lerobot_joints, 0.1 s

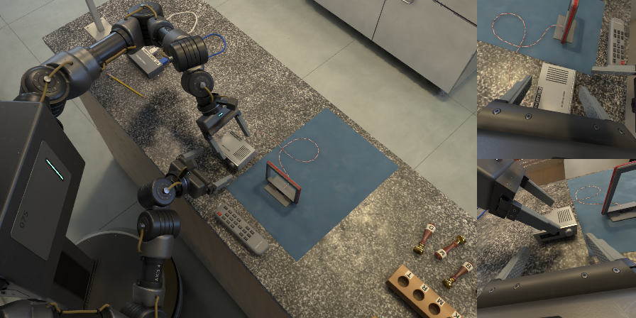R joints 43 -4 -72 106 -14 -67 -126, 459 225 897, 58 67 -47, 76 -66 0, 110. L joints 60 63 -51 125 -70 -14 -78, 514 291 914, 47 -40 -79, -64 -76 0, 92. Torso joints 670. Camera 597 -343 1957, -6 49 -87, 100 7 -3
{"right_j1.pos": 42.8, "right_j2.pos": -4.2, "right_j3.pos": -71.5, "right_j4.pos": 105.8, "right_j5.pos": -13.7, "right_j6.pos": -67.1, "right_j7.pos": -125.8, "right_grip.pos": 100, "left_j1.pos": 59.9, "left_j2.pos": 62.6, "left_j3.pos": -51.0, "left_j4.pos": 125.0, "left_j5.pos": -70.1, "left_j6.pos": -14.5, "left_j7.pos": -78.0, "left_grip.pos": 83, "t1.pos": 669.8}

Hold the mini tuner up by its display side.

{"right_j1.pos": 44.3, "right_j2.pos": -6.0, "right_j3.pos": -72.5, "right_j4.pos": 100.1, "right_j5.pos": -12.1, "right_j6.pos": -63.6, "right_j7.pos": -126.3, "right_grip.pos": 100, "left_j1.pos": 67.7, "left_j2.pos": 61.7, "left_j3.pos": -56.1, "left_j4.pos": 125.3, "left_j5.pos": -74.5, "left_j6.pos": -13.8, "left_j7.pos": -66.4, "left_grip.pos": 80, "t1.pos": 670.0}
